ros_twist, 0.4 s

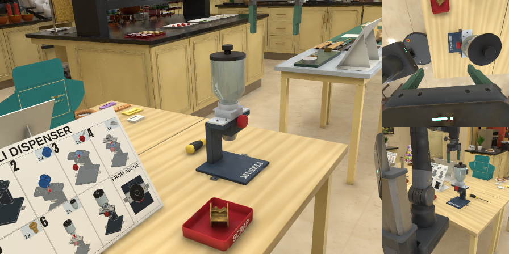R 452 -31 1191, 1 0 -100, 97 -26 1, 110. Base. Camera 281 1008 1325, 35 -86 -36, -93 -36 -6

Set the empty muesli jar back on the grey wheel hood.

twist: {linear: {x: -0.063, y: 0.004, z: -0.004}, angular: {x: 0.00, y: 0.00, z: 0.00}}
gripper: {position: 0.110}
cmd_vel: {linear: {x: 0.000, y: 0.000}, angular: {z: 0.000}}
